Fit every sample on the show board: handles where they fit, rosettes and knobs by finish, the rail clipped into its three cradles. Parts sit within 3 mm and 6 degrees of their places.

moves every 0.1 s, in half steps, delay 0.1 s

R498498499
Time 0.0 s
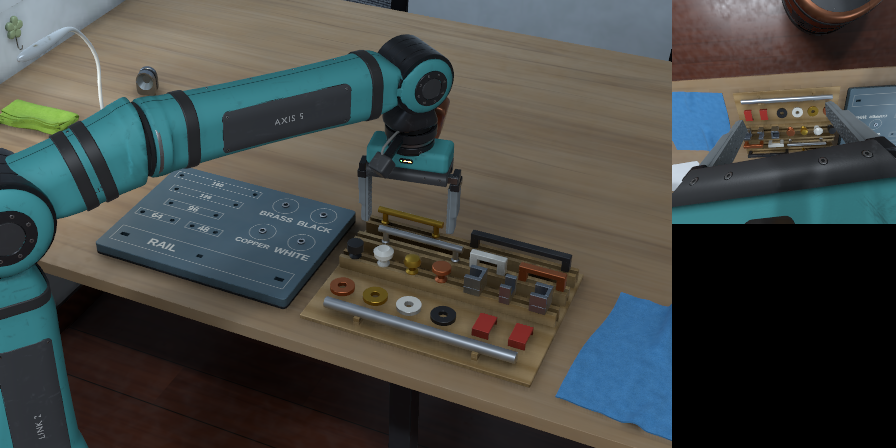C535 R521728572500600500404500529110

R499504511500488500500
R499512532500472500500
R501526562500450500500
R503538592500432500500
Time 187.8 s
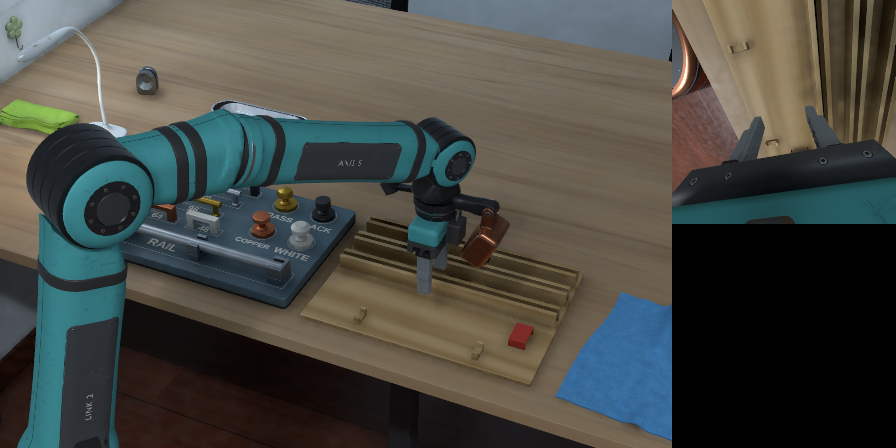C535 R538774596499600500543500590058

R622500445
R608506452
R594512459
R571522468499502498500
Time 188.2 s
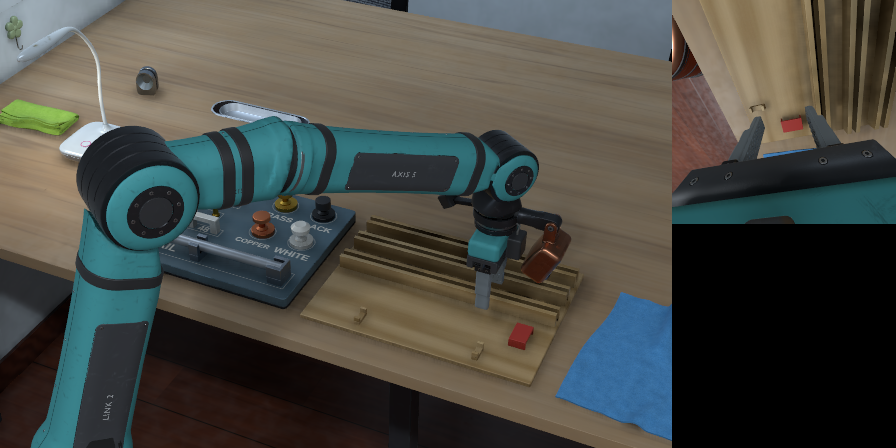C535 R560775586499600500544500590058

R551528477
R529530486
R514524493
R503514496
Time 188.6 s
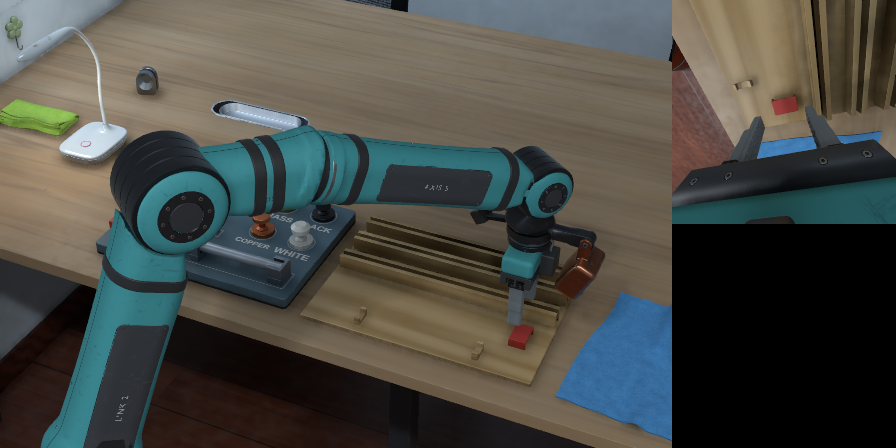C535 R567779583500600500544500590058

hold
hold
hold
hold
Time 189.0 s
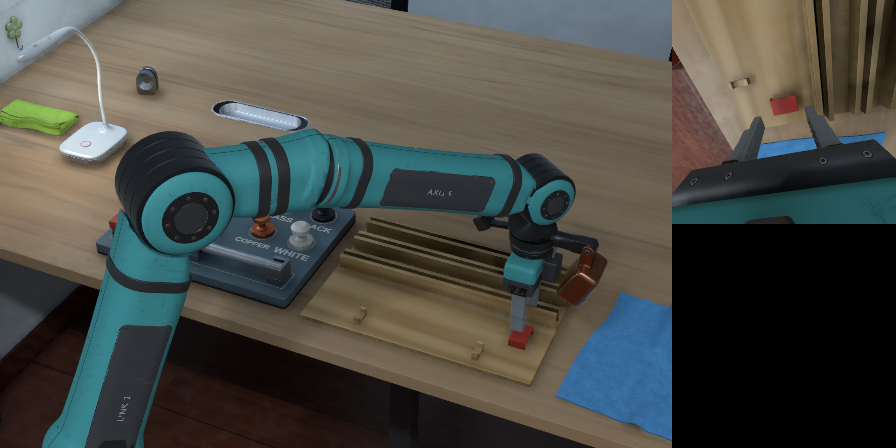C535 R567781583500600500544500590058

hold
hold
R496496500
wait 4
R498514501
R499532503
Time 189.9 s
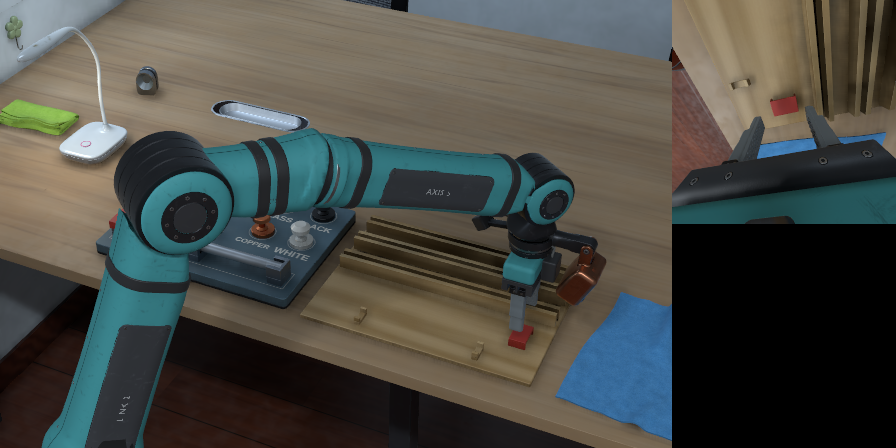C535 R567781583500600500544500590058

R499548503500498500500
R500554500
R499544498
R499532498
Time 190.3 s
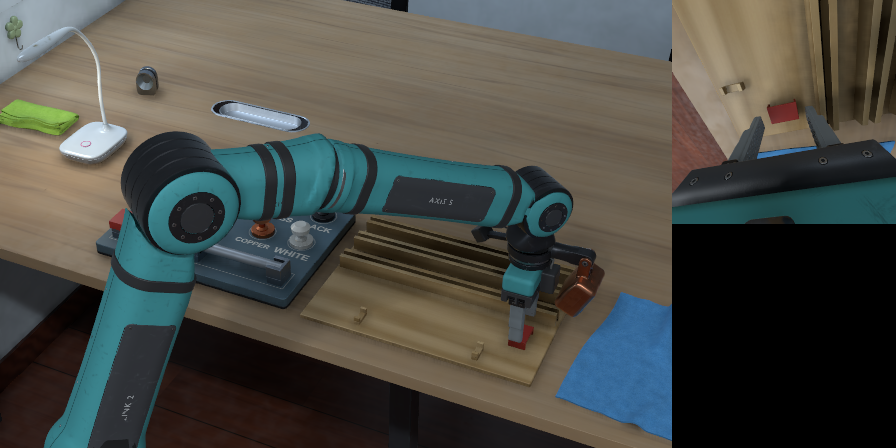C535 R567789584500600500544500590058

R497518499
hold
hold
hold
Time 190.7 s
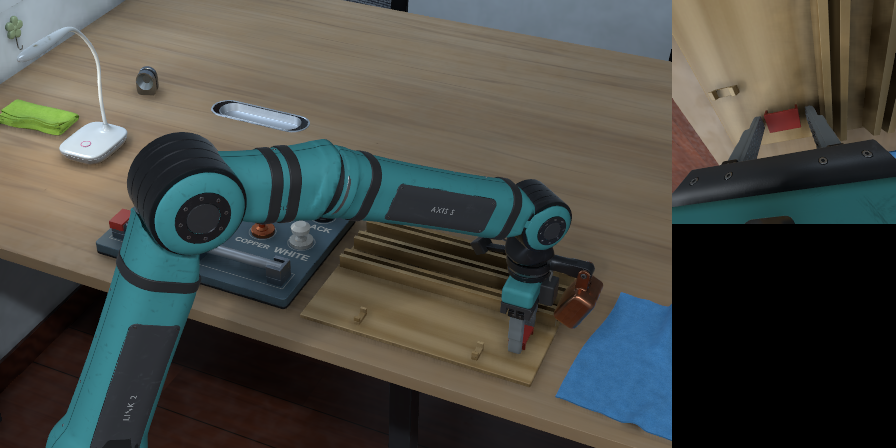C535 R567793584500600500544500590058

R497498499500500500460
R497498499500500500460
R499498498502500499460
R499496498502500499490
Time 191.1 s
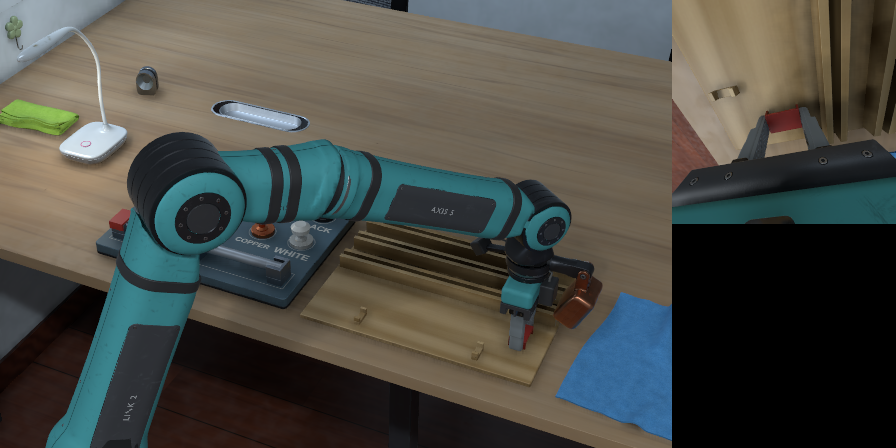C535 R567793584500600500543500590042

R499484498500500500490
R497462499499500498490
R487434504
R465410510
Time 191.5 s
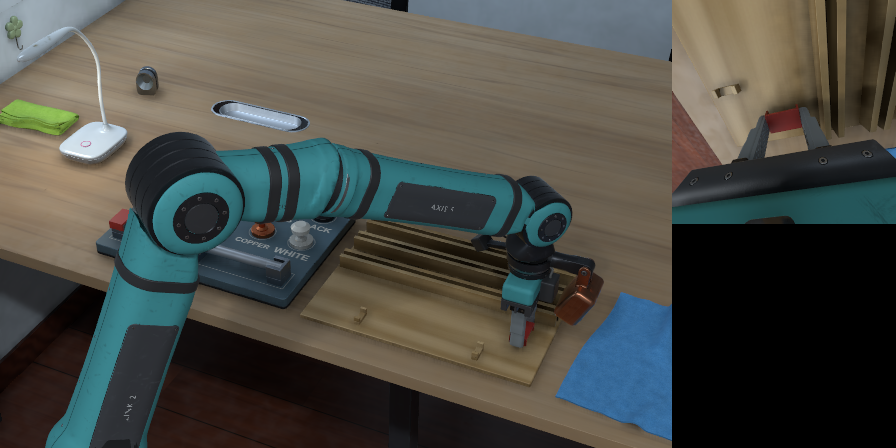C535 R567788584500600500544500590042

R434410521
R403432533502500499500
R379462543503500501500
R367486546504500500500
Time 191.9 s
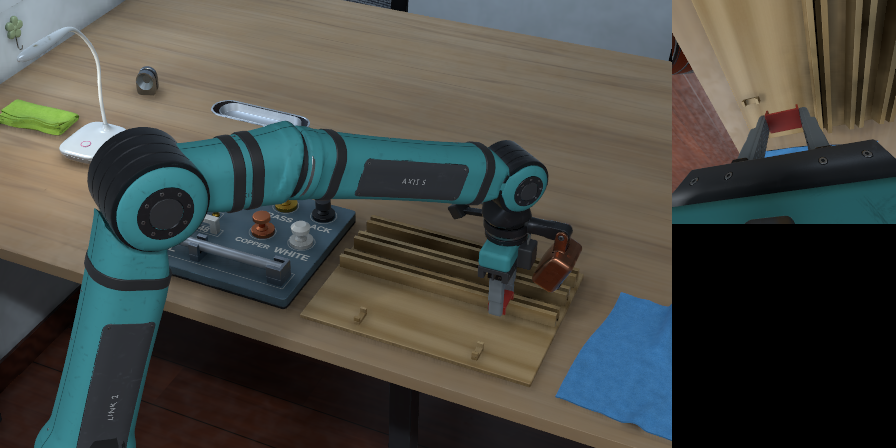C535 R551776590501600501544499590042

R362494549504500500500
R362496549506500499500
R362496549
R362498549505500497500
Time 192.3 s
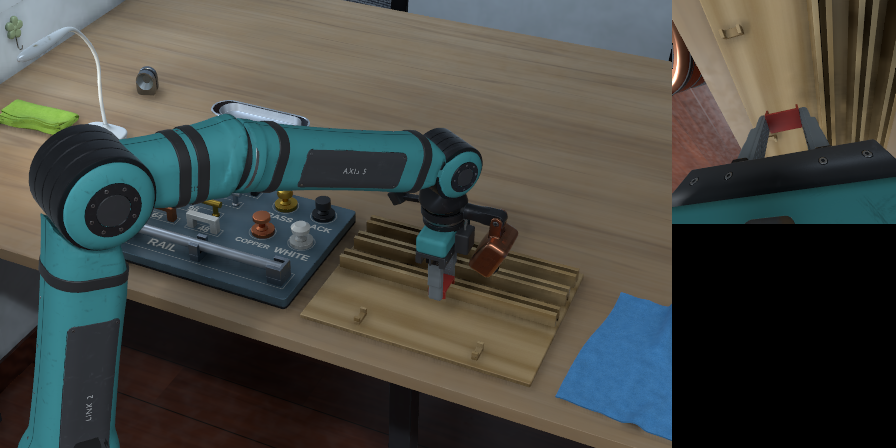C535 R531776597502600503544497590042

R362498549505500497500
R362498549507500497500
R362496549508500498500
R362496549
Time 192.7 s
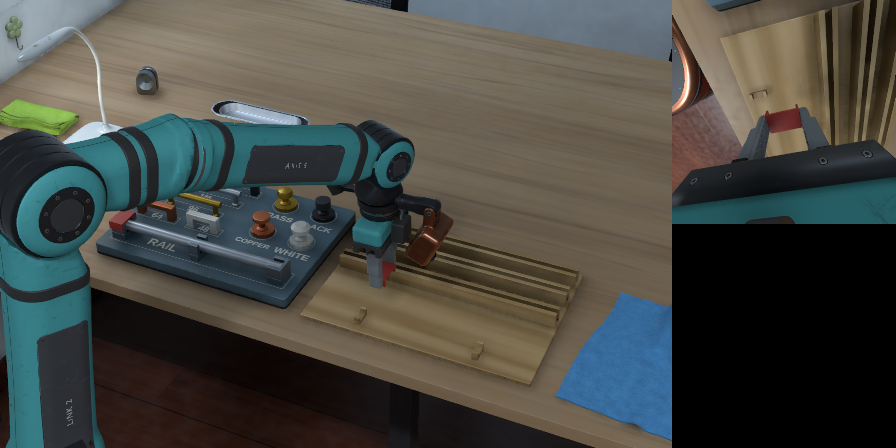C535 R505776607504600506544492590042

R363498548506500499500
R370498548506500499500
R381498542506500499500
R394498538506500499500
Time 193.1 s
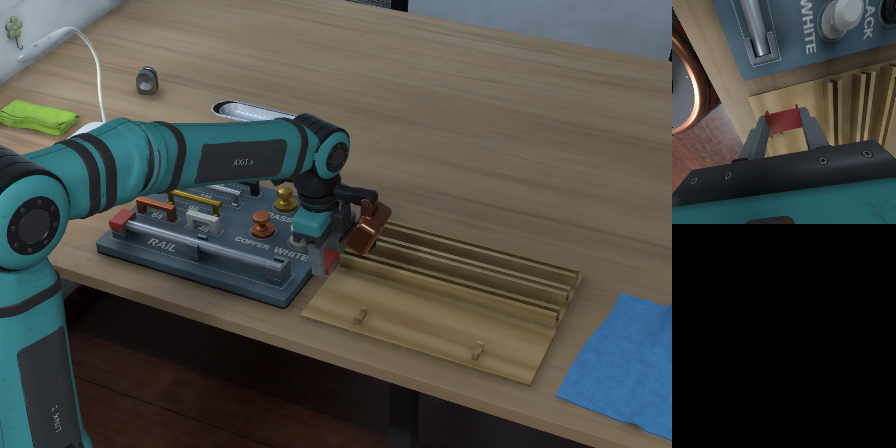C535 R484776615505599509544489589042

R409500533
R426502527504500500500
R445504520
R466508512
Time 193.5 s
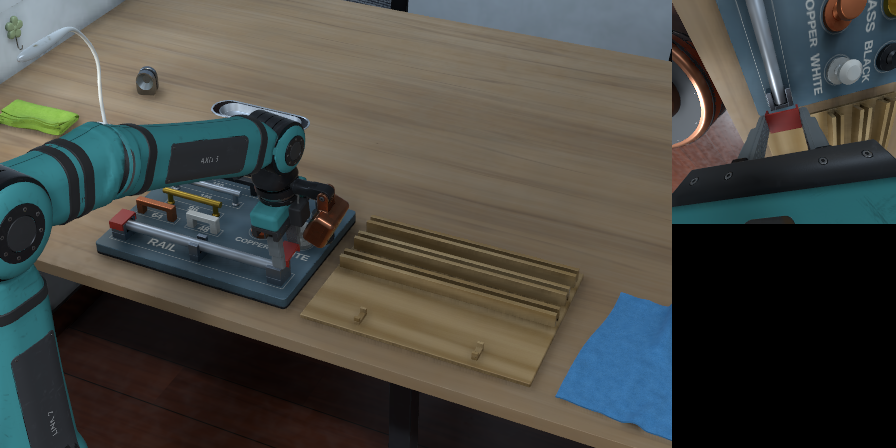C535 R472777619506599511544487589042

R482510504
R494506501
hold
hold
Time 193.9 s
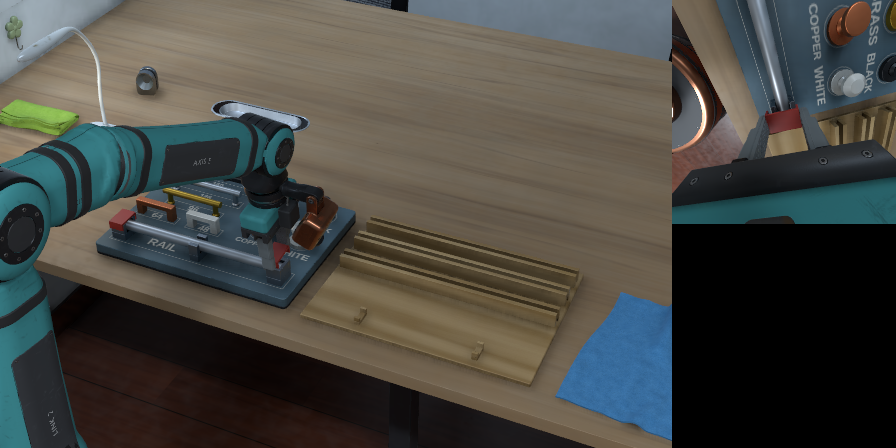C535 R470778619505599512544487589042

R500508500
R500518500
R502518504
R503512505498500501500
R502506504489500505500
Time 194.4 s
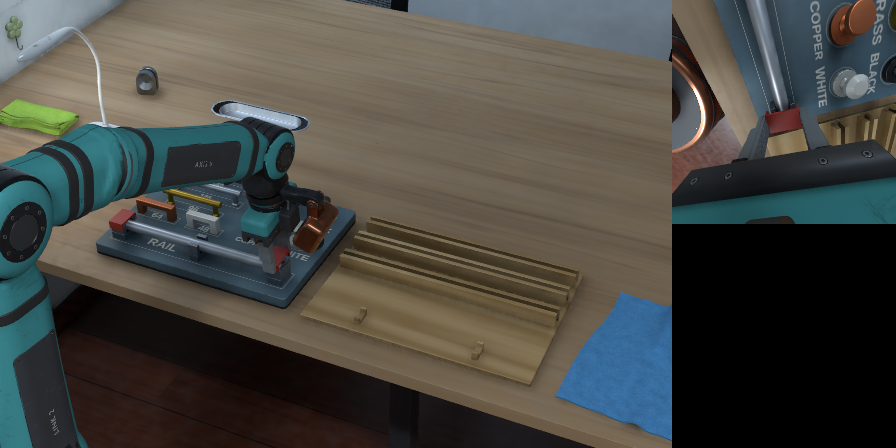C535 R471781620505599511544487589042

R500506500482500509500
R500508500480500510500
R499510498486500507500
R496512497493500504500
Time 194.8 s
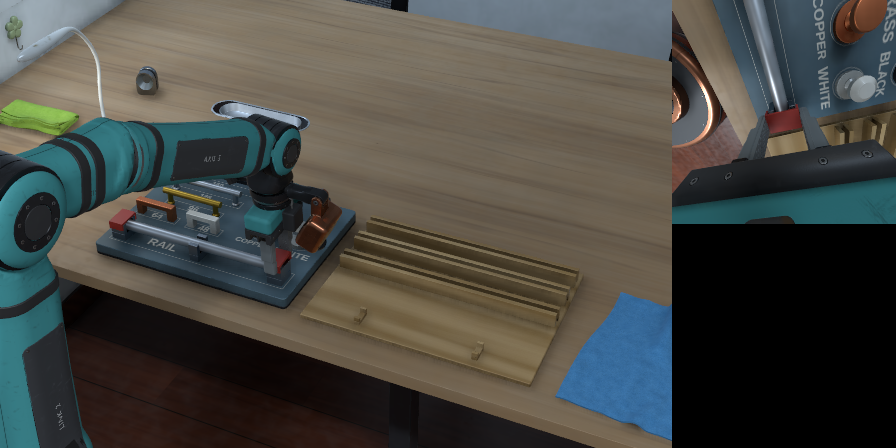C535 R471782620500600501544499590042

R496514497
R497514499
R499516498
hold
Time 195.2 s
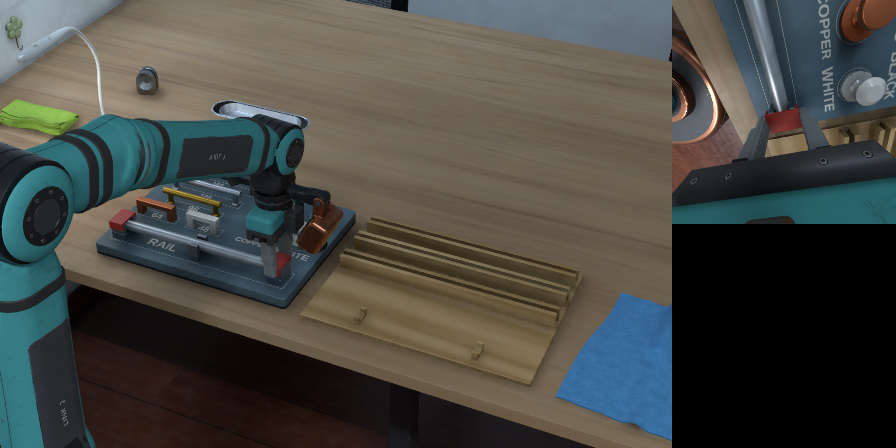C535 R471783620500600500544500590042

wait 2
R499506498
R499498498
R499494498
R499492498
R499490498
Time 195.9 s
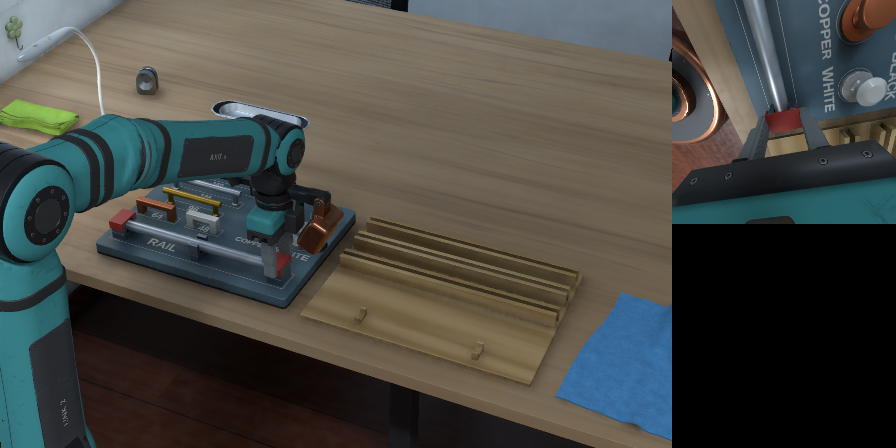C535 R471783620500600500544500590042

hold
hold
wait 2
R499502498
R499506498500500500513
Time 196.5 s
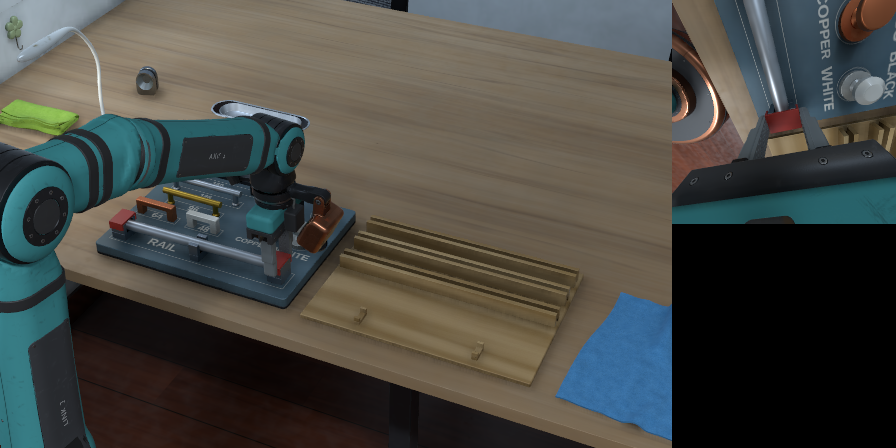C535 R471783620500600500544500590042

R499508498
hold
R497500499
R497494499
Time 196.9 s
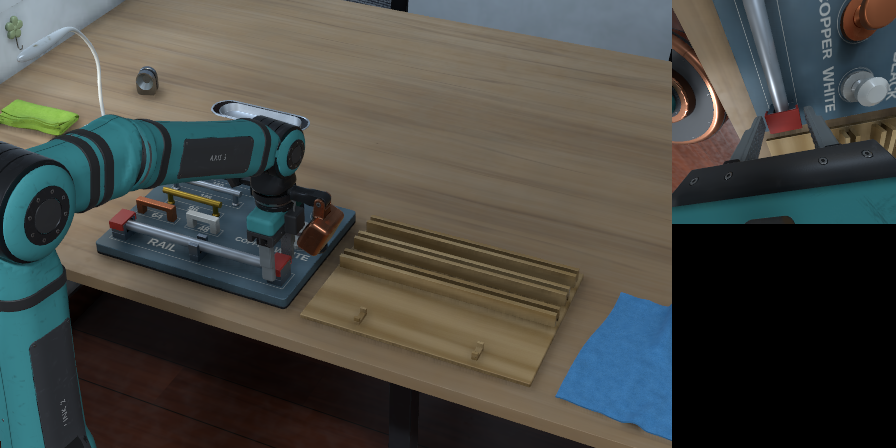C535 R471784620500600500544500590055

R497476499
R499452498
R499418498
R498392496500500500540
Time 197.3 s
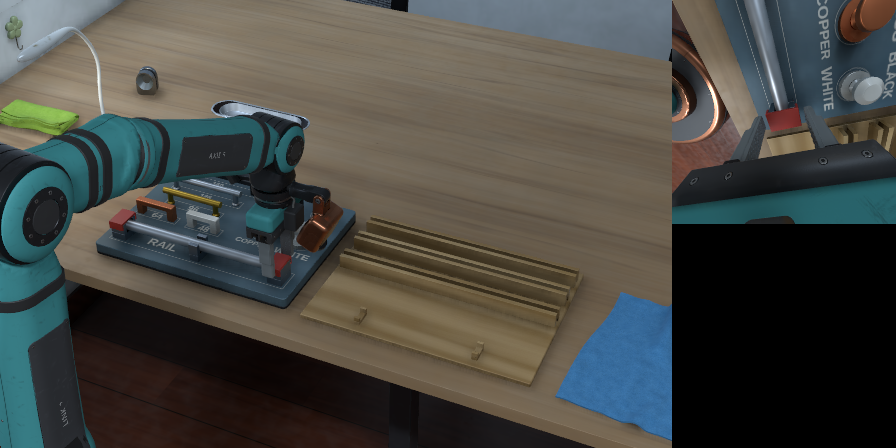C535 R471779620500600500544500590055

R498380496500500500540
R496380493500500500540
R493394490500500500525
R490410485
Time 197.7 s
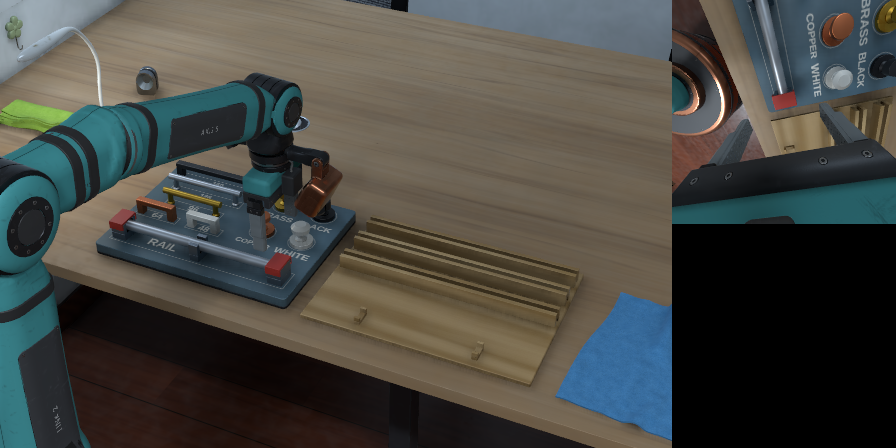C535 R471760619500600500544500590110

R486436476
R484460468
R485480469
R488492475
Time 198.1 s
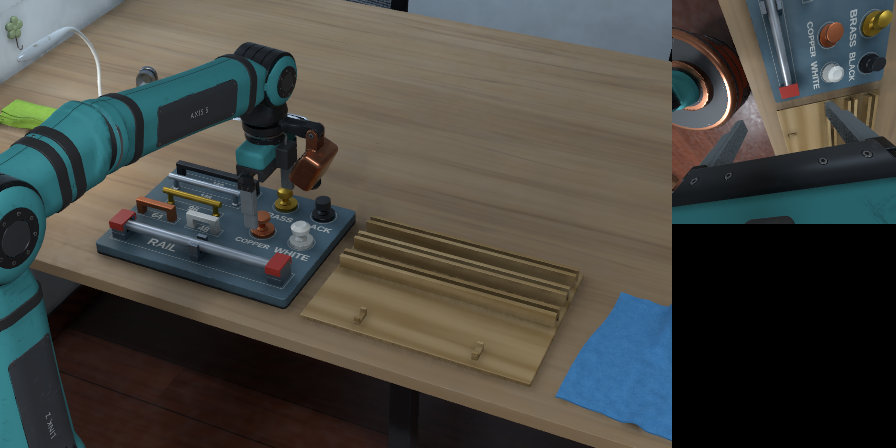C535 R468750615500600500544500590110

hold
hold
hold
hold
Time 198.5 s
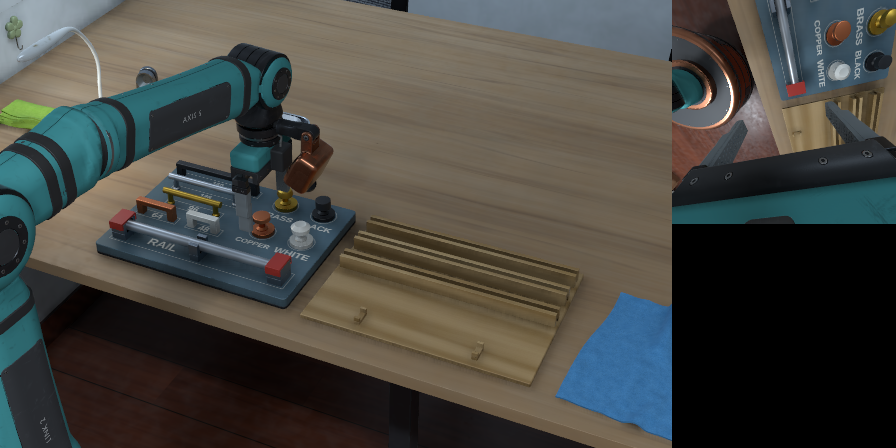C535 R467750613500600500544500590110

hold
hold
hold
R501498497
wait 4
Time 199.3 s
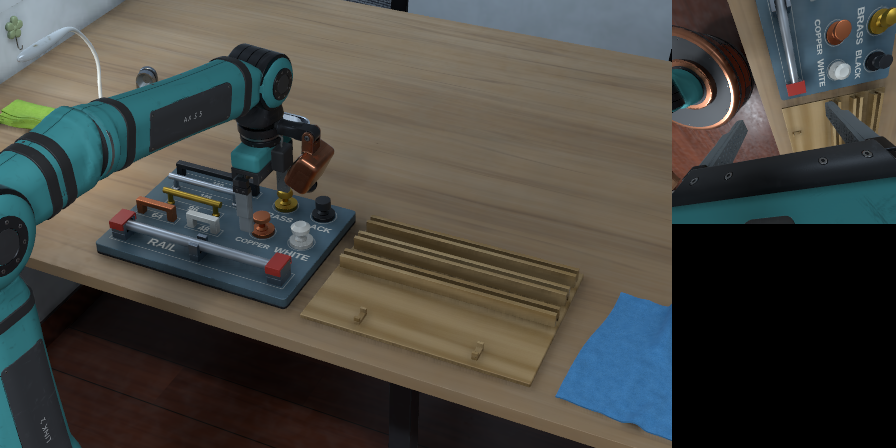C535 R468750613500600500544500590110

hold
hold
hold
hold
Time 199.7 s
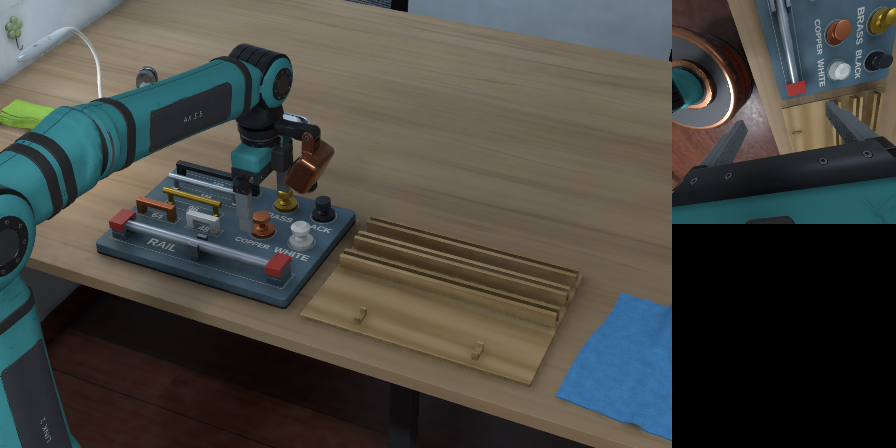C535 R468750613500600500544500590110

hold
hold
hold
hold
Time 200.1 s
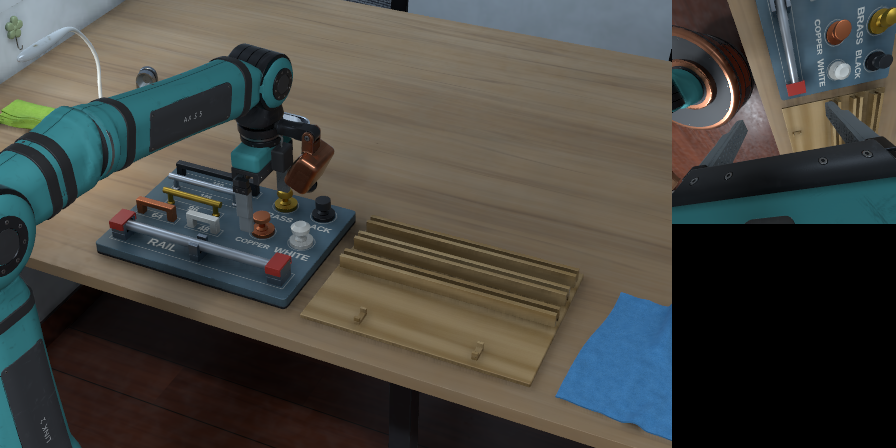C535 R468750613500600500544500590110

done
